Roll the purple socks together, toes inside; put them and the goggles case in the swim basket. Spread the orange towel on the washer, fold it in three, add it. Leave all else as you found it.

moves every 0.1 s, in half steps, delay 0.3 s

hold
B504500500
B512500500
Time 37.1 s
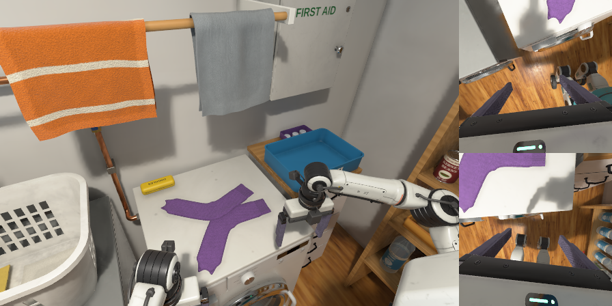C537 R559672368500600500597500525128e632618355 L472672307500600500597500525128e467617233

B518500500
B515500500
hold
B501500500
B501500500
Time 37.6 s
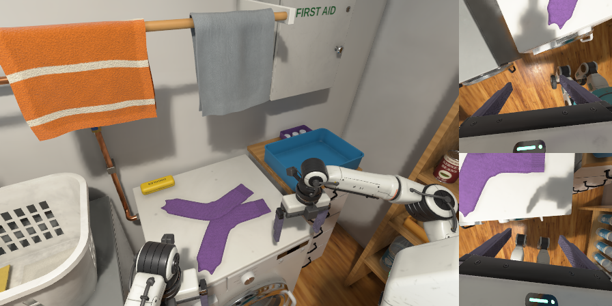C537 R557672374500600500597500525128e631618359 L471672313500600500597500525128e466617237

B503500500
B504500500
B505500500
B506500500
B507500500
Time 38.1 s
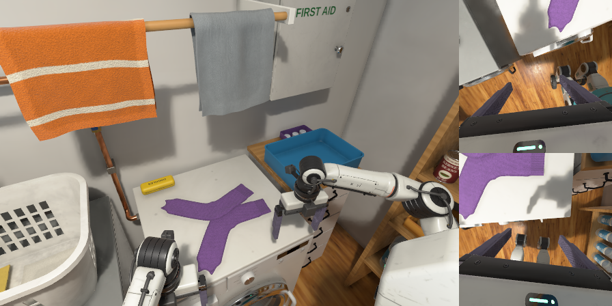C537 R557672375500600500597500525128e630618362 L471672314500600500597500525128e465617240

B508500500
B508500500
B509500500
B509500500
B510500500
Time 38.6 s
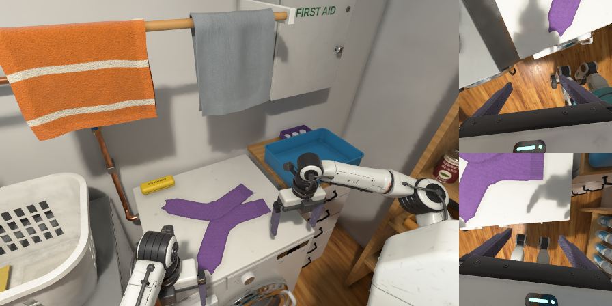C537 R556672379500600500597500525128e629618365 L470672317500600500597500525128e464617243

B510500500
B511500500
B511500500
B511500500
B510500500
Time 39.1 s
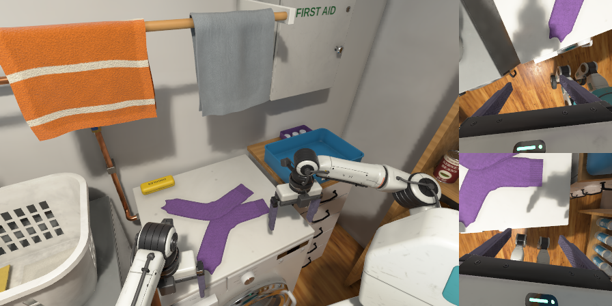C537 R555672384500600500597500525128e628618370 L468672323500600500597500525128e463617248

B510500500
B510500500
B510500500
B510500500
B509500500
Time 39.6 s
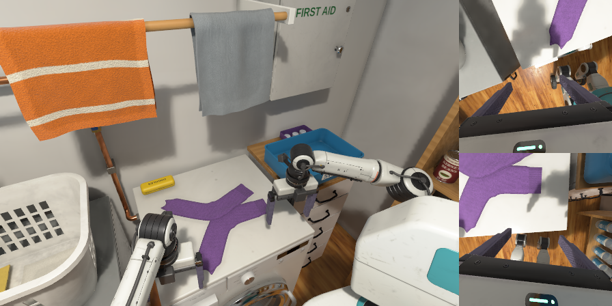C537 R553672389500600500597500525128e626618375 L467672328500600500597500525128e462617254

B508500500
B507500500
B507500500
B506500500
B505500500
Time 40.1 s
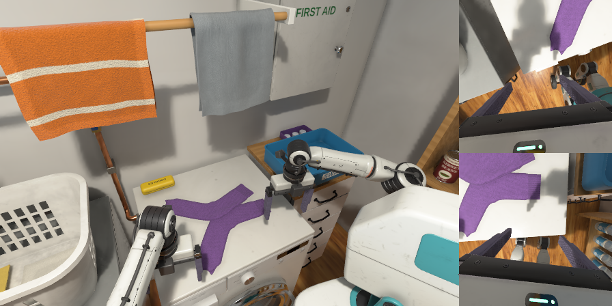C537 R552672394500600500597500525128e625618380 L466672333500600500597500525128e460617259

B504500500
B503500500
hold
B501500500
hold
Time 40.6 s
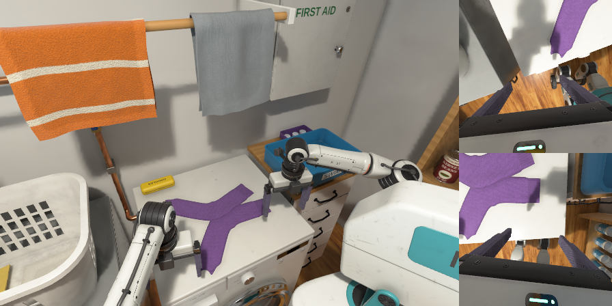C537 R551672397500600500597500525128e624618383 L465672336500600500597500525128e460617262

B501500500
B502500500
B503500500
B504500500
B505500500
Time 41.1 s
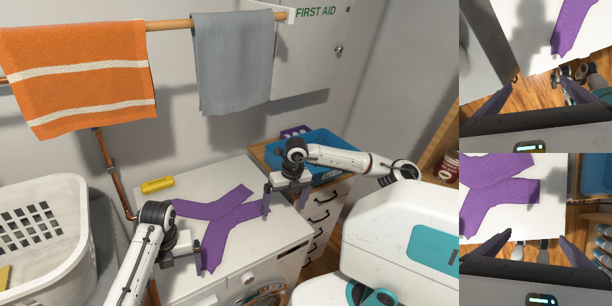C537 R551672397500600500597500525128e624618384 L465672336500600500597500525128e459617262

B505500500
B505500500
B505500500
B505500500
B504500500
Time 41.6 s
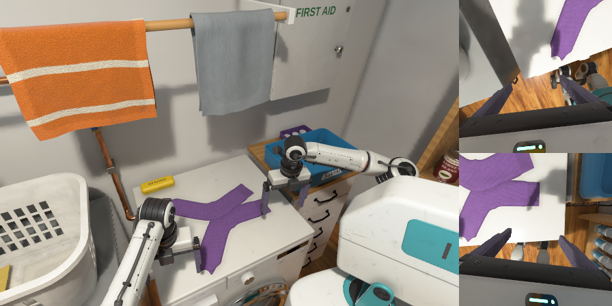C537 R551672400500600500597500525128e624618386 L464672339500600500597500525128e459617264

B503500500
hold
B501500500
B501500499
B501500491
